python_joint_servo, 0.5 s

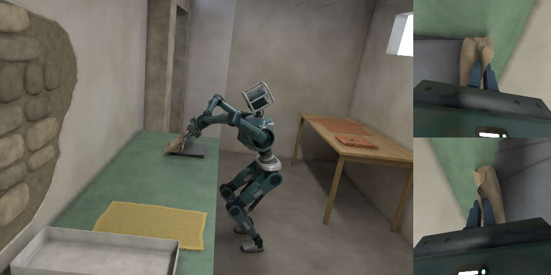R joints 121 33 -115 112 -113 73 4, 543 -141 143, 67 -13 -73, -72 14 -68, 7. L joints 123 20 -120 99 -105 52 167, 581 43 141, 67 -12 -73, 72 -14 68, 7. Torso joints 257. Base. Camera 799 2171 866, -17 -94 -31, -98 14 10
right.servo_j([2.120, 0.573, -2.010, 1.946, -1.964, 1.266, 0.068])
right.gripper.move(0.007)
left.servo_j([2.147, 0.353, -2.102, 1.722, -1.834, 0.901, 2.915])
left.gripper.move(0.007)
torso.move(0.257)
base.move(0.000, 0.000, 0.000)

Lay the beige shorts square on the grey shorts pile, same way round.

right.servo_j([2.116, 0.573, -2.016, 1.974, -1.983, 1.273, 0.099])
right.gripper.move(0.005)
left.servo_j([2.122, 0.373, -2.075, 1.754, -1.875, 0.931, 2.939])
left.gripper.move(0.005)
